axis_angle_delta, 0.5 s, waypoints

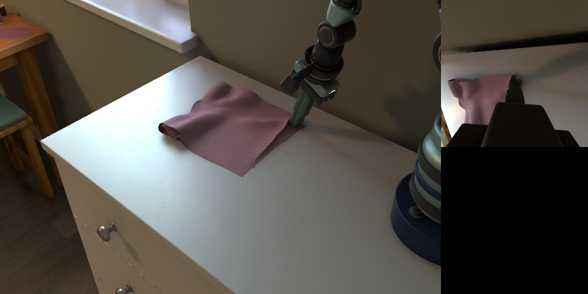R 204 -275 966, 20 -27 -94, -56 76 -34, 0. Camera 334 549 1573, 2 -78 -63, -100 1 -5

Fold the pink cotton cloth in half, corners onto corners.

position: -0.2 0.0 -0.3
